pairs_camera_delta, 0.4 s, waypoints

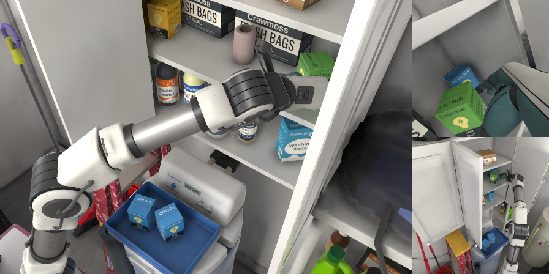R 216 -120 781, 16 -27 95, 98 16 -12, 96, tips 15 -10 123, 21 104 125, 4 104 125, -13 105 121. Camera 1991, 1 -69 -73

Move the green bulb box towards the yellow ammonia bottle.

position x=+15 y=-2 z=+4 rotation rx=-0.2 ry=-0.2 rz=-1.2 grip=-1 thumb thumb_x=+0 thumb_y=+0 thumb_z=+0 index index_x=+0 index_y=-1 index_z=+0 middle middle_x=+0 middle_y=+0 middle_z=+0 ring ring_x=+0 ring_y=+0 ring_z=+0
